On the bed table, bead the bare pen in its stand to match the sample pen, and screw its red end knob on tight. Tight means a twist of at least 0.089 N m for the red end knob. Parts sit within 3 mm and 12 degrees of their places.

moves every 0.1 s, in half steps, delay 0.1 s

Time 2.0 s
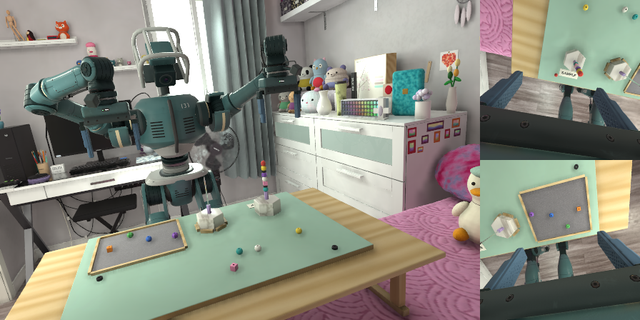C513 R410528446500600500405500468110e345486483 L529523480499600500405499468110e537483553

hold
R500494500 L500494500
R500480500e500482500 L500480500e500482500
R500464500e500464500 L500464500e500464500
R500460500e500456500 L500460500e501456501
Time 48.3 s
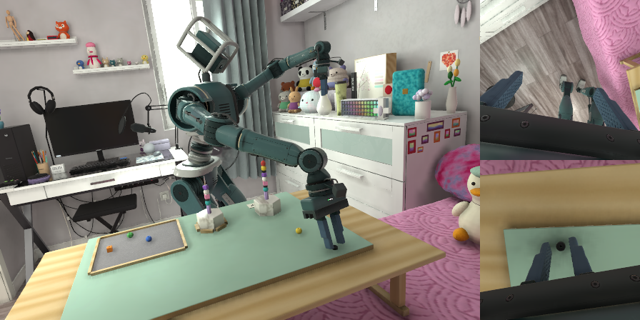C513 R546597413514596475412500452028e479524469 L605514617500600499464499407110e554474671

hold
hold
R499504499500500500472
hold
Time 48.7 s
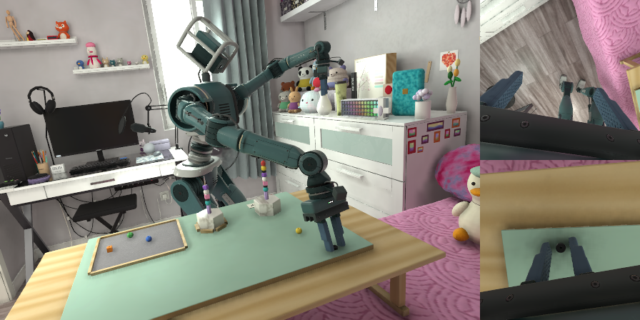C513 R547598413514596475412500452028e480525469 L605514617500600499464499407110e554474671

hold
R501504501
hold
hold
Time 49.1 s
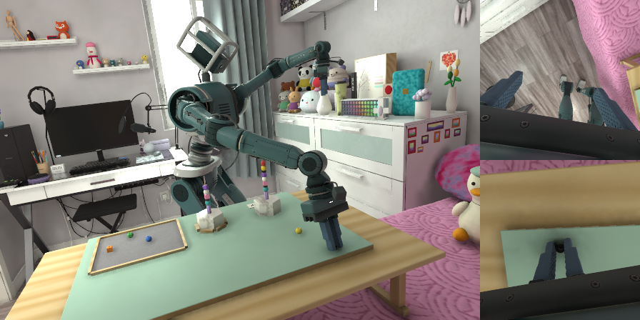C513 R546598413514596474412500452014e480525469 L605514617500600499464499407110e554474671

hold
R495480506
R485458511
R463448520500502500500
R442452537500504500500
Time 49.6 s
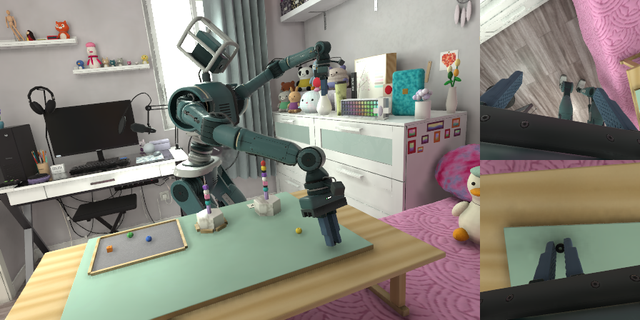C513 R545594414514596474412500452014e475522467 L605514617500600499464499407110e554474671

R428456546500506500500
R422458550501506501500
R419458550501504501500
R419458550501504501500
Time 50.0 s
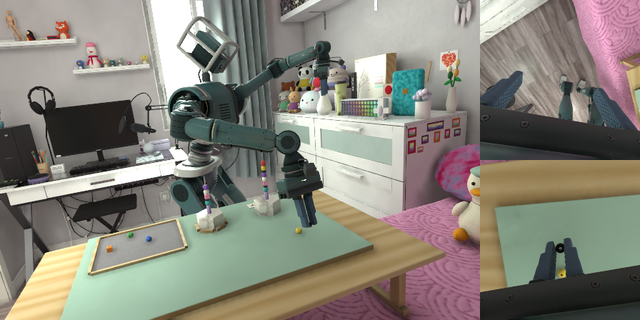C513 R531584423513595473411500455014e454515461 L605514617500600499464499407110e554474671

R422456550503506500500
R420456552
R419456550501504501500
R420456549501506501500
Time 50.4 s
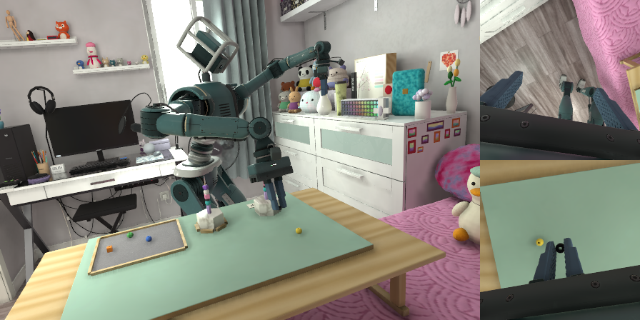C513 R514575434513596473409500458014e433511462 L605514617500600499464499407110e554474671

R422456550501506501500
R422456550500504500500
R419458550500504500500e419498535
R419456550501506501500e420502540
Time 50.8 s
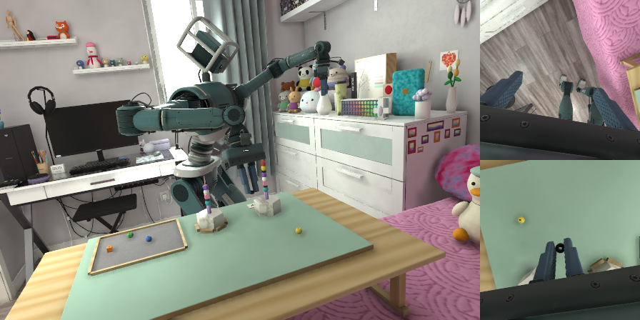C513 R497565444512595473408500461014e416508467 L605514617500600499464499407110e554474671

R422456550e426506546
R420456549501504501500e427506553
R420458549501506501500e426510557
R423460549
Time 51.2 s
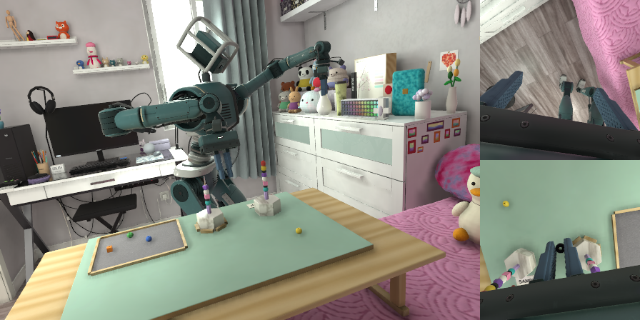C513 R480556455511595472407500464014e399509477 L605514617500600499464499407110e554474671

R434474543501504501500
R449490532500504500500
R470500518
hold
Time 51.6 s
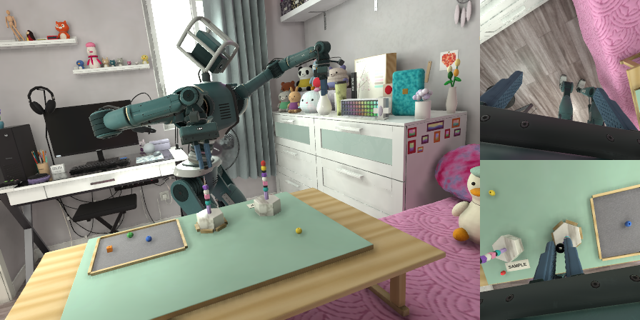C513 R465550464510595472405500467014e387510490 L605514617500600499464499407110e554474671

hold
hold
hold
hold
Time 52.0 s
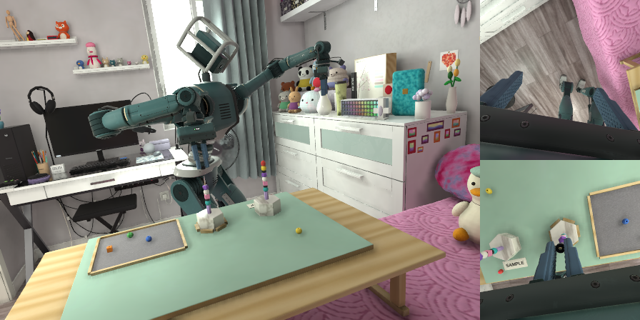C513 R464550465510595472405500468014e385511491 L605514617500600499464499407110e554474671

R499516499
R497532500
R497534500e496504507
R500530500
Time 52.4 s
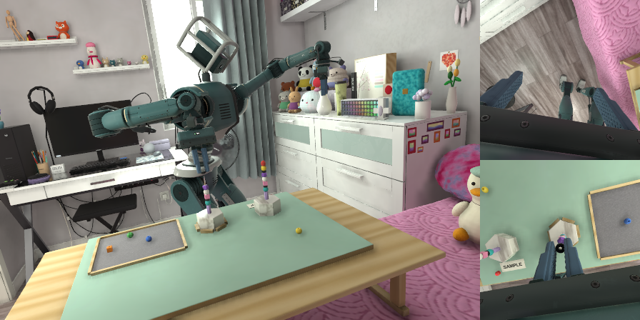C513 R464555465509596472405500468014e385510492 L605514617500600499464499407110e554474671

R501534499
R501540499
R499526499
hold
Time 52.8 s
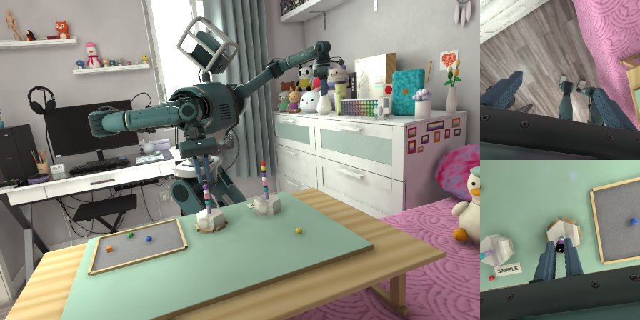C513 R464562464509596472405500468014e384510493 L605514617500600499464499407110e554474671

R500500500
hold
R500500500500502500514
hold
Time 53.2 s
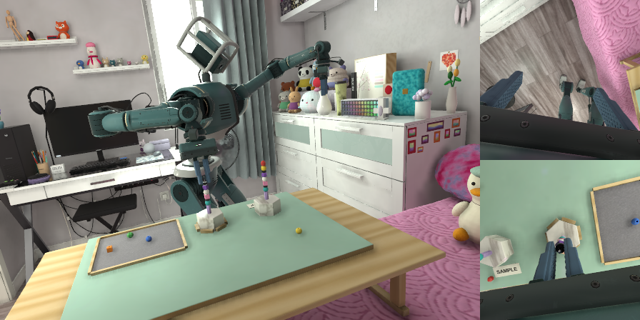C513 R464563464510595472405500468014e384510493 L605514617500600499464499407110e554474671

hold
hold
R503498497
R509490476
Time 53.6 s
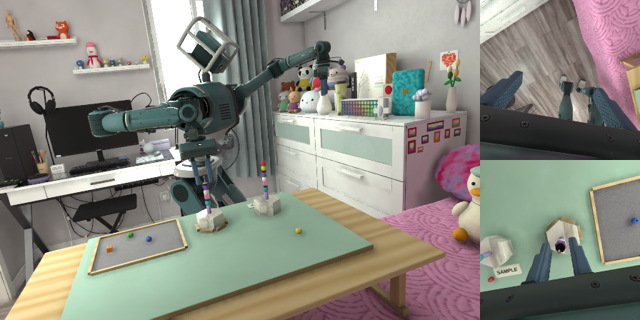C513 R464562464509595472405500468028e384510493 L605514617500600499464499407110e554474671

R519482455501500501500
R540488444504500501500e546502447
R561504445506498503500e565504432
R579524455509500502500
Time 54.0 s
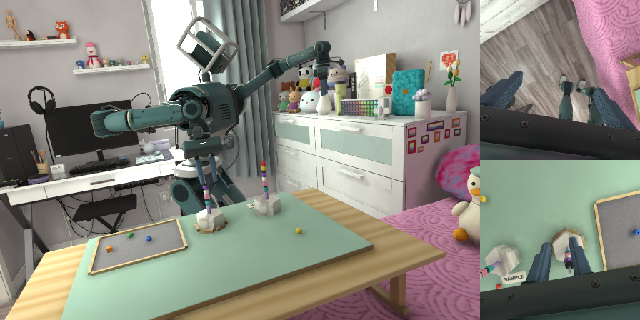C513 R470560455509596474405500468028e390510486 L605514617500600499464499407110e554475670

R586540471510500504500
R590548476512500505500
R591548477511500502503
R591548477511500502500
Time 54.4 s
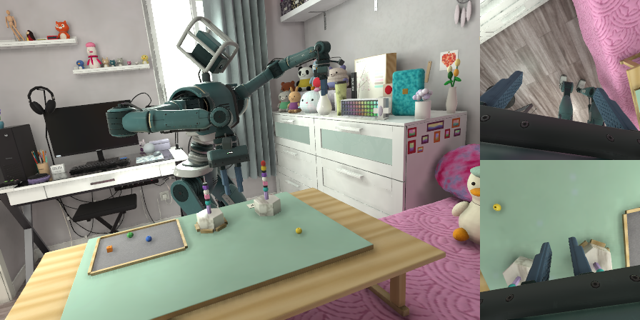C513 R489569448505598482405499468028e409509471 L605514617500600499464499407110e554474671

R592548476511500502500
R592546476510500504500
R590546476510500504500
R591546477511500502500e610512487
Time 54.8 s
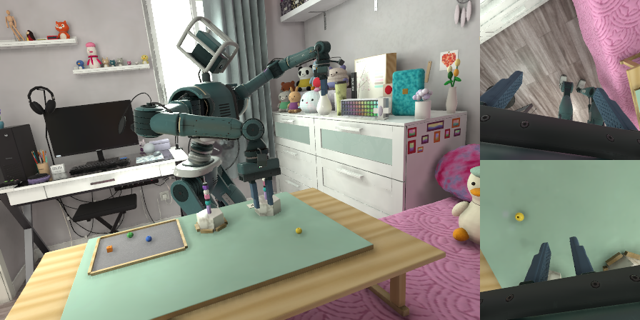C513 R509579443503600491405500468031e431510462 L605514617500600499464499407110e554474671

R588546478511500502500e610510495
R576538480509500502500
R557528485506500503500
R531514490
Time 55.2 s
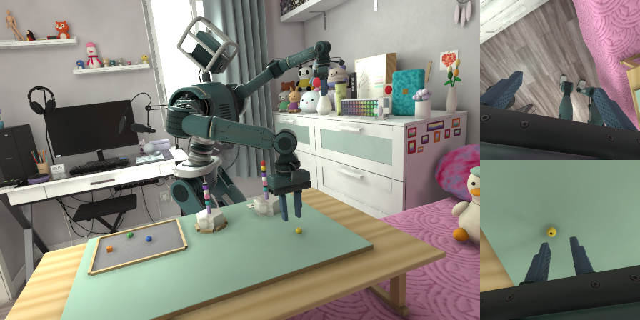C513 R526588439500600499405500468031e454513461 L605514617500600499464499407110e554475671

R510504495501500499500
hold
hold
hold
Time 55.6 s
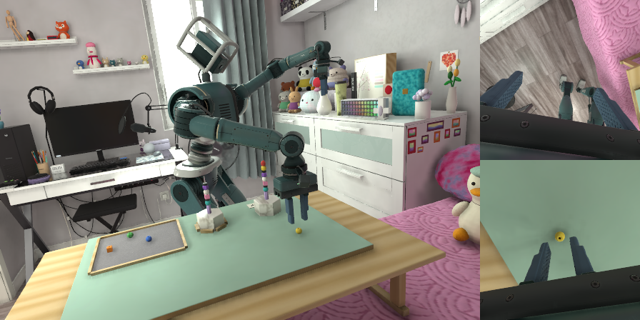C513 R529589438500600500405500468031e460514461 L605514617500600499464499407110e554474671

hold
R500516500
R500532500
R500538500
R501532499
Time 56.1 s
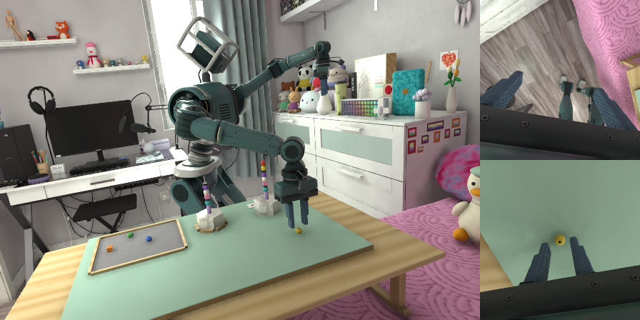C513 R529594438500600500405500468031e460516462 L605514617500600499464499407110e554474671

R500528500
R500522500
R500512500
R500504500
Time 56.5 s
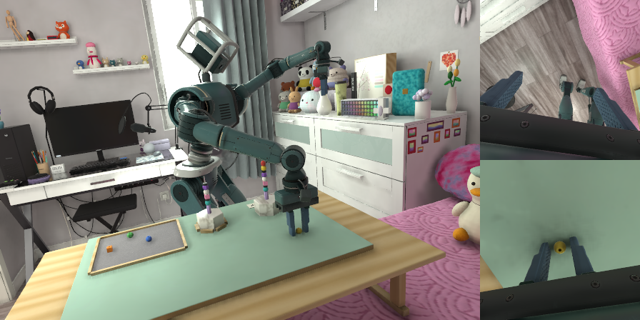C513 R529599438500600500405500468031e462518462 L605514617500600499464499407110e554474671

hold
R500504500500500500469
hold
hold
hold
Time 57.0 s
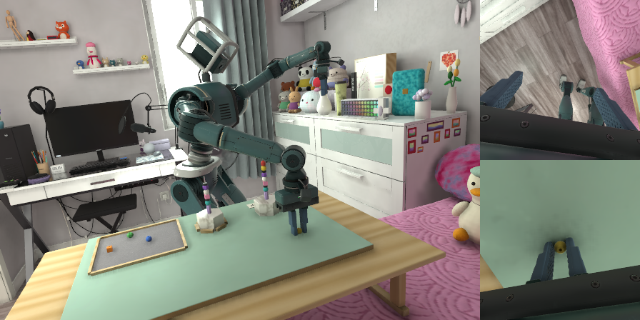C513 R529599438500600500405500468017e462518462 L605514617500600499464499407110e554474671

hold
hold
R493480502
R485456505
R463440517
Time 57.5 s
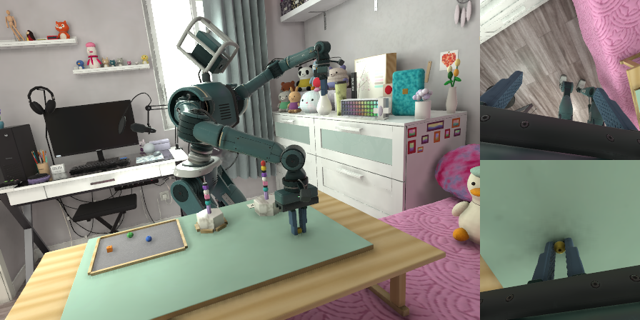C513 R528597438500600500405500468016e461518462 L605514617500600499464499407110e554475671

R438442527
R425444532
R421444533
R419444535
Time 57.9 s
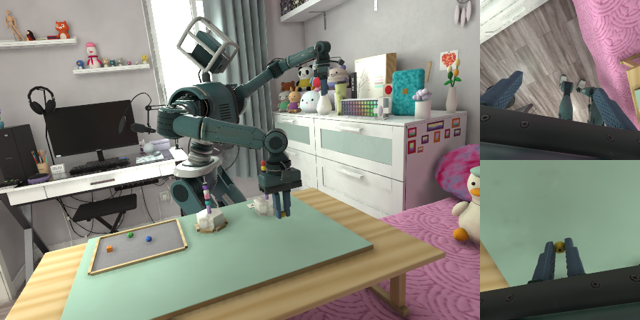C513 R515583444501600499405500468016e440511461 L605514617500600499464499407110e554474671

R419446535
R422446535
R422446535
R419444535
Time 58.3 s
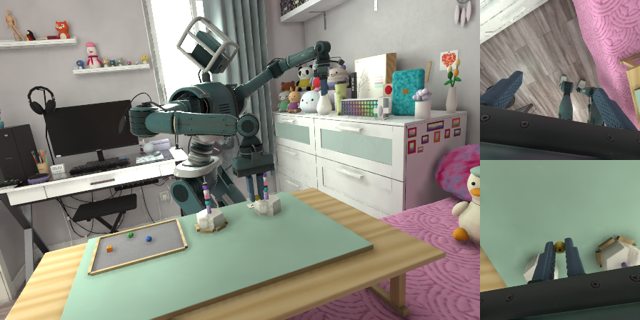C513 R500573450501600499405500468016e426510463 L605514617500600499464499407110e554474671

R419444535
R419446535
R421446533e428510543 Le500498500
R421446533e434516545
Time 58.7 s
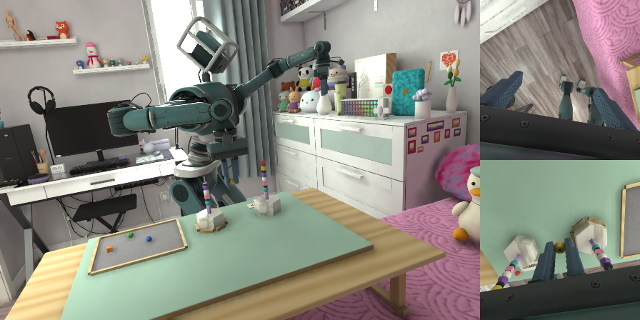C513 R480560459500600499405500468016e404510473 L605514617500600499464499407110e554474671

R424450533e437516548
R435468530
R453486522
R475496510e480496519
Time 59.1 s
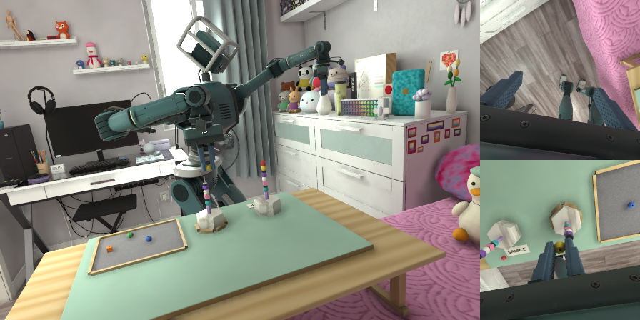C513 R467551464501600499405500468016e395512481 L605514617500600499464499407110e554474671

R492500503e495494506
Re499494501
hold
hold
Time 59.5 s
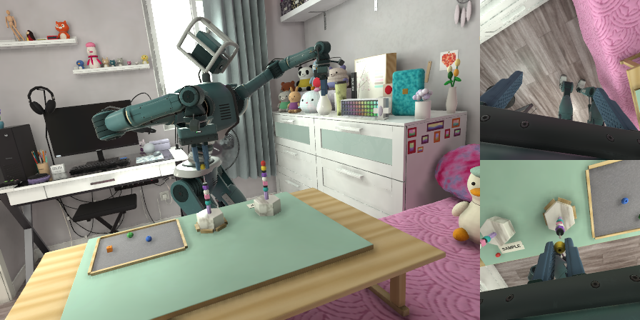C513 R464551466500600500405500468016e392511484 L605514617500600499464499407110e554474671

hold
hold
R499514499
R499530499
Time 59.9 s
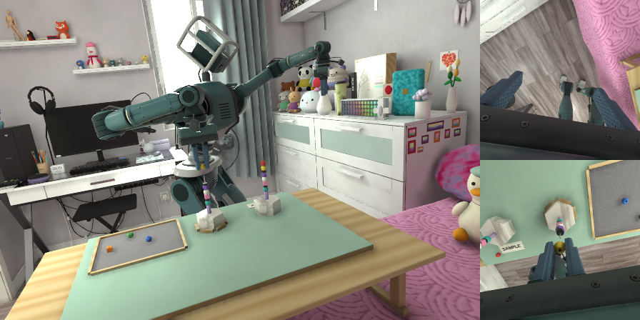C513 R464551466500600500405500468016e392511484 L605514617500600499464499407110e554474671

R500532500
R500526500
R501528499
R501532499
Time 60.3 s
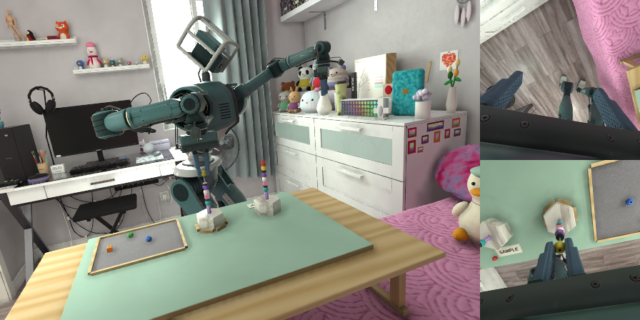C513 R464557466500600500405500468016e391510485 L605514617500600499464499407110e554474671

R500520500
hold
R500500500
hold
